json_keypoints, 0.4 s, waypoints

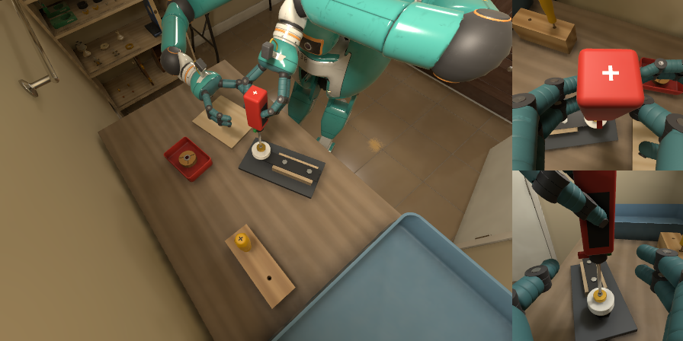R 464 -70 210, 8 98 -18, 100 -9 0, 79, tips 0 -49 145, 12 47 147, -12 48 147. L 467 1 251, 71 -3 -70, -3 -100 1, 36, tips 0 32 146, 12 -21 145, -12 -21 146. Base. Camera 772 230 675, -34 -30 -89, -55 83 -7
{"right": {"points": [453.8, -188.1, 231.0, 414.4, -66.2, 209.5, 513.5, -74.7, 209.6], "thumb": [0.0, -48.9, 145.3], "index": [11.5, 47.4, 146.5], "middle": [-11.5, 47.7, 146.7]}, "left": {"points": [381.4, 3.9, 335.0, 466.1, -27.4, 251.1, 467.6, 28.5, 250.5], "thumb": [0.0, 32.2, 145.8], "index": [11.5, -21.2, 145.5], "middle": [-11.5, -20.5, 145.8]}, "base": [0.0, 0.0, 0.000]}

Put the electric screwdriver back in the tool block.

{"right": {"points": [453.6, -188.0, 231.1, 414.4, -66.2, 209.6, 513.1, -74.7, 209.7], "thumb": [0.0, -48.2, 145.9], "index": [11.5, 47.1, 146.5], "middle": [-11.5, 47.7, 147.1]}, "left": {"points": [380.3, -2.4, 336.3, 466.5, -19.9, 252.2, 464.8, 20.9, 251.8], "thumb": [0.0, 3.2, 134.8], "index": [11.5, -3.0, 139.3], "middle": [-11.5, -4.0, 141.0]}, "base": [0.0, 0.1, 0.000]}
